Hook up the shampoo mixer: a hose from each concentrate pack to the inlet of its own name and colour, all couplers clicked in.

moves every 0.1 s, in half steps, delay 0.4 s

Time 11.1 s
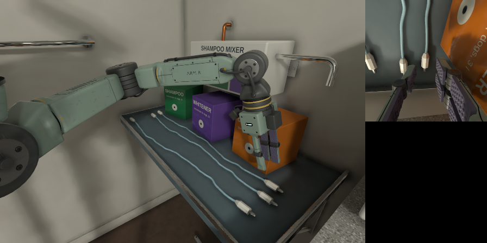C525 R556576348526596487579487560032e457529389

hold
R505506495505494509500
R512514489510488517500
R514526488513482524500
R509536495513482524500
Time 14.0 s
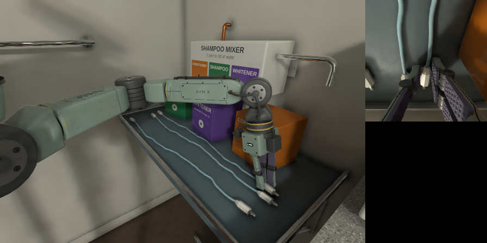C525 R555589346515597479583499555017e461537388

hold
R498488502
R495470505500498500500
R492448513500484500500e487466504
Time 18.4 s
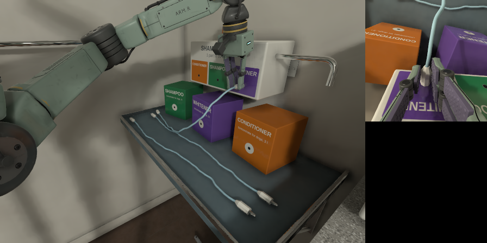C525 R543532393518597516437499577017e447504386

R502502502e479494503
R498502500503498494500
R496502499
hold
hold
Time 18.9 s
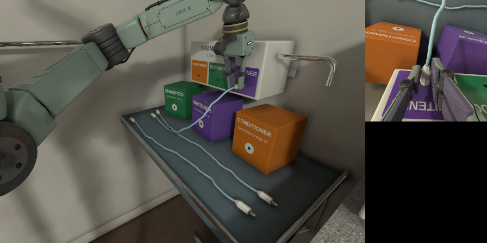C525 R543532393518597516436499577016e447504386

hold
R498500500
R500500502498500502516
hold
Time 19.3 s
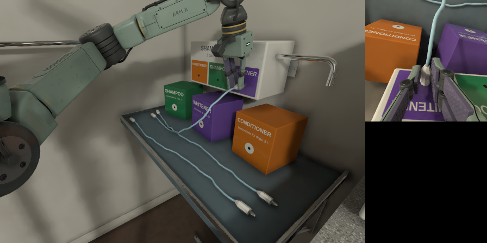C525 R543532393521596517436500577016e445503387

hold
hold
hold
hold
R500498498500500500494
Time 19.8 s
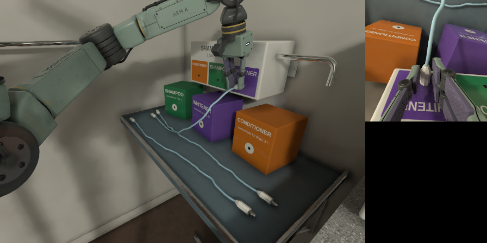C525 R543532394520597516436500577026e445503387

R493486493
R479474491500498500500
R449470507500488500500
R423480530498478500500e432488509
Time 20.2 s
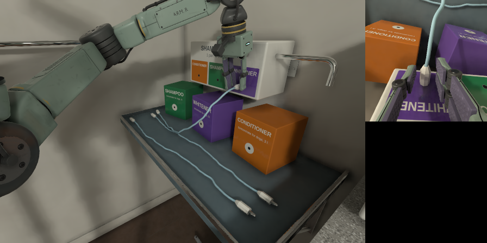C525 R543532394520597516436500577032e445503387

R415506559496470497500e421500513
R416530579496466499500e423518516
R421546588496464499500e429526515
R425546589496466499500e436524509
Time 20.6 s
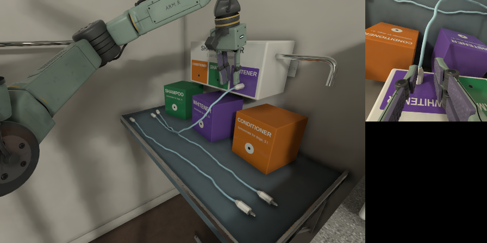C525 R536527394519596518432500573027e441501387

R425546591498466500500e442524508
R427546593498464500500e451528507
R427546591496464499500e453524504
R429546591496466499500e461524503
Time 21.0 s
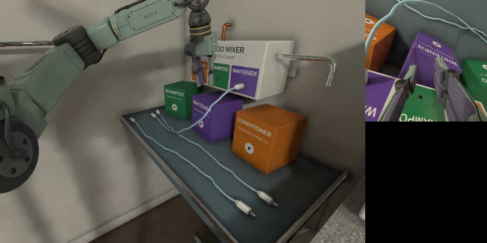C525 R518534410516597519416503554027e425504390

R429544593498466500500e469524504
R429544591498466500500e473524502
R429546591498464500500e479526503
R429546589498464498500e483524504
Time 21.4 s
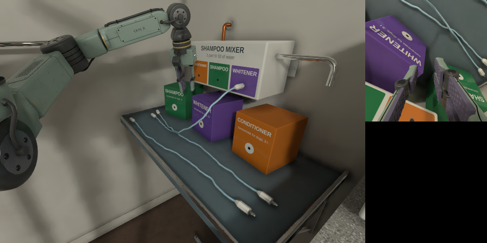C525 R500545433511597520404505527027e412511391

R429546591498466498500e491522505
R429544589498466500500e499522504
R427550589498464500500e507526507
R432554586498466500500e513524506
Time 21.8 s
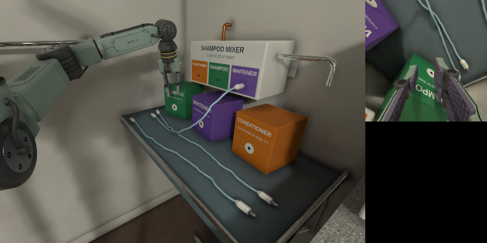C525 R485555452507598520400506501027e407516392

R446562567498474500500
R463564545500480500500
R483554524
R495538509502496500500
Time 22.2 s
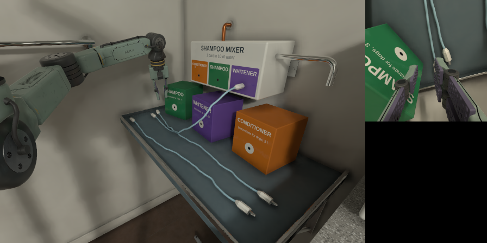C525 R471564469503598519403507479027e408520393

R502518500
hold
hold
hold
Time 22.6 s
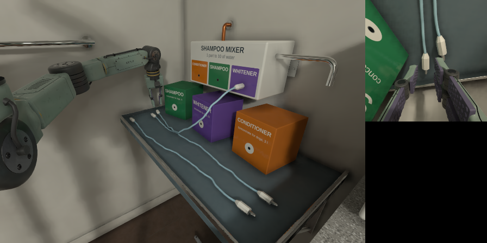C525 R464576478501598518406507467027e410527395

R502510502
R504522503
R504534501500498500500
R504538501
R504534503
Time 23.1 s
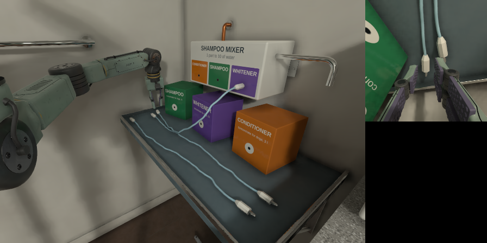C525 R464578478500598519406507467027e410528395

R504528501
R502520500
R498512500500500500497
R493506495501500504500e496494501
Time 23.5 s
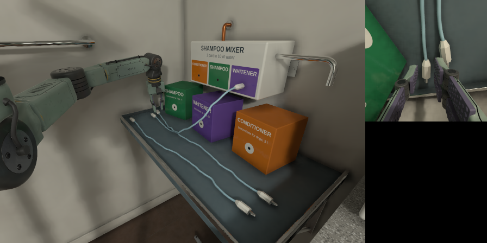C525 R465585478500598519406507466027e410532395

R489504490503500508497e490488499
R489502490507500511500
R493502493510498514500
R496504497
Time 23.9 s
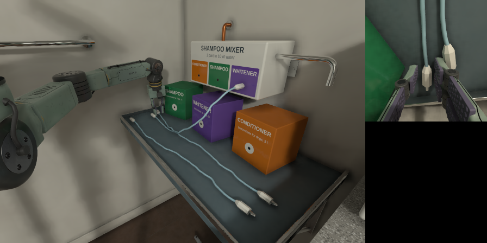C525 R466588478500598519406507466026e410534395

hold
R498504500
R500504500500502500477
hold
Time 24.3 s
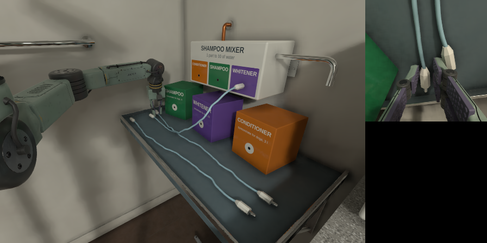C525 R464589476492597524406500465023e408532395

R500504500500500500500
hold
hold
hold
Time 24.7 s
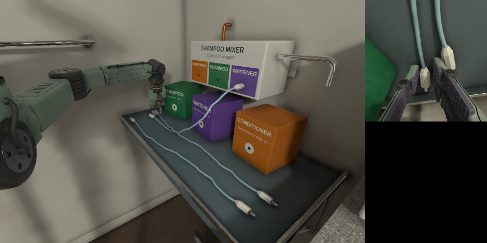C525 R464589476491597524406500466022e408532395

hold
hold
hold
hold
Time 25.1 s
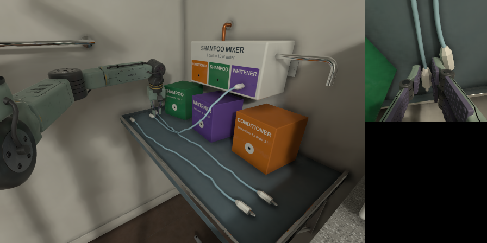C525 R463589476491597525406500466017e408532395

R503486496
R506466489500504500500
R514440470500520500500
R527428449500538500500e467464489
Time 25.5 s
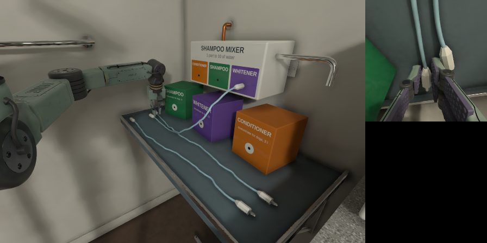C525 R463589476491597525406500466016e408532395

R534432430498550500500e458462484
R542442413498560500500e456470484
R545462407498560500500e461486487
R550476402498562500500e469496490
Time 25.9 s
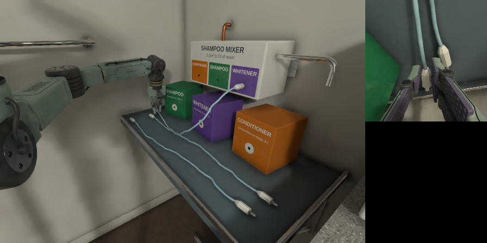C525 R465582473493596525404500472016e405528394

R553488396498562500500e477502493
R553496396498562500500e479506493
R553504396498562500500e486508496
R550510398498560500500
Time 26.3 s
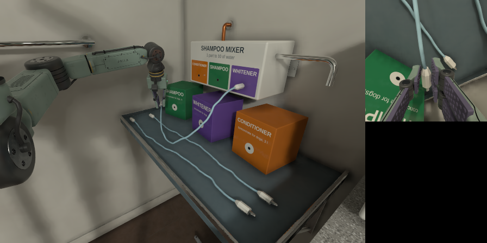C525 R473570456503596527401500512016e396522391

R552520398498560500500
R552528404498560500500
R553534421498550500500e521526511
R555534441498538500500e531514512
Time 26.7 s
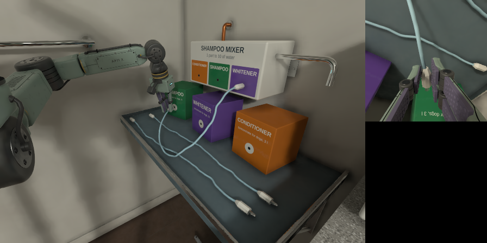C525 R486569431515596522419499559016e391524389

R547524470498520500500e535512513
R533512496e529510510
R517504506e514500504
Re504498501
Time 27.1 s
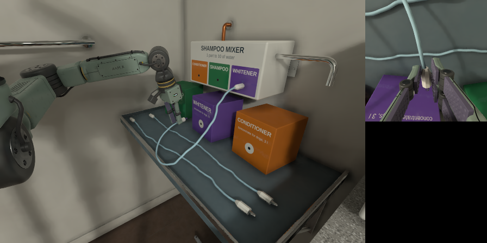C525 R497575413522596514448500585016e395529391

R500498500
hold
hold
hold
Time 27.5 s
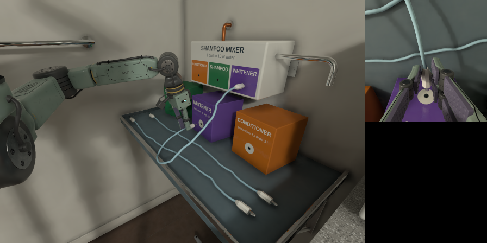C525 R503578411523597512453500588016e399530393

R507500505500502500500
R513500508
R517500510
R519500511
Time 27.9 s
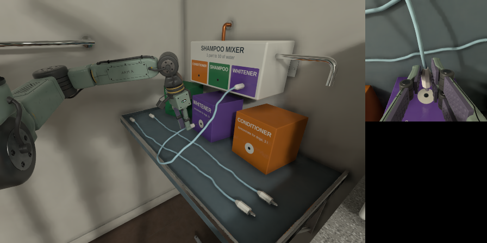C525 R503577411523597512453500588016e399529393

R519500509
R519500509
R519500511
R518498513502500498500
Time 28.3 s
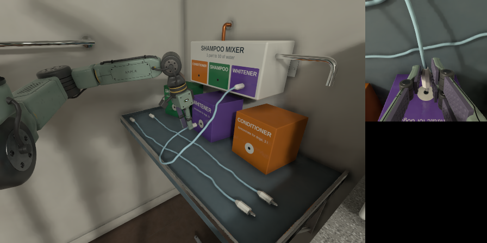C525 R506577413523597512453500588016e403530394

R516498512
R517498510
R519500511
R515500510
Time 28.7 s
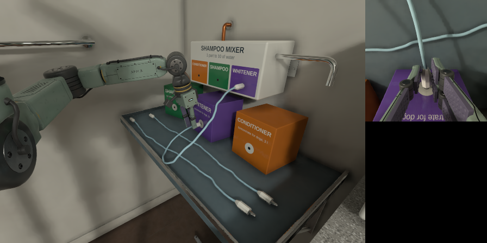C525 R509578414523597511454500589016e406530394

hold
R511500508
hold
hold
